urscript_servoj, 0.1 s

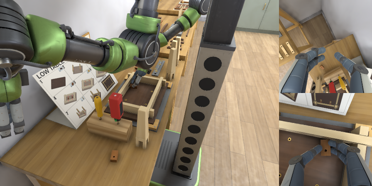R joints -42 -28 88 58 -32 63, 259 -24 810, 42 15 -89, 29 -96 -3, 17, tips 0 -17 144, 12 15 146, -12 19 147. L joints 73 10 110 48 -110 91, 297 626 1116, 16 20 -97, 85 -53 3, 24, tips 0 32 145, 12 -8 146, -12 -8 146. Torso joints 816. Base. Camera -54 781 1413, 26 -75 -61, -94 -33 0
servoj([-0.7316, -0.4801, 1.5373, 1.0065, -0.5666, 1.0966]) # right
rq_move(220) # right
set_thumb([0.000, -0.017, 0.144]) # right
set_index([0.012, 0.015, 0.146]) # right
set_middle([-0.012, 0.019, 0.147]) # right
servoj([1.2747, 0.1665, 1.9205, 0.8291, -1.9246, 1.5837]) # left
rq_move(207) # left
set_thumb([0.000, 0.032, 0.145]) # left
set_index([0.012, -0.008, 0.146]) # left
set_middle([-0.012, -0.008, 0.146]) # left
set_torso([0.816])
set_base([0.000, 0.000, 0.0000])

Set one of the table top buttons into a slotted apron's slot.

servoj([-0.7034, -0.4665, 1.5613, 0.9344, -0.6513, 1.2354]) # right
rq_move(255) # right
set_thumb([0.000, -0.007, 0.140]) # right
set_index([0.012, 0.008, 0.144]) # right
set_middle([-0.012, 0.007, 0.143]) # right
rq_move(208) # left
set_index([0.012, -0.009, 0.147]) # left
set_middle([-0.012, -0.009, 0.147]) # left
